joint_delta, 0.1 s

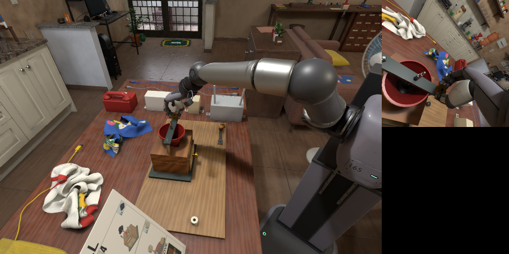R joints 132 0 -78 103 69 -39 -32, 337 -562 1060, -1 0 -100, 32 -95 -1, 17, tips 13 25 104, 21 53 105, 5 55 104, -8 35 48. Torso joints 752. Base. Camera 713 -105 1501, -54 -54 -65, -70 72 -1

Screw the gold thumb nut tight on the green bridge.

R300463382428403360975485t503521492i498488496m499489495 T501 B500500500
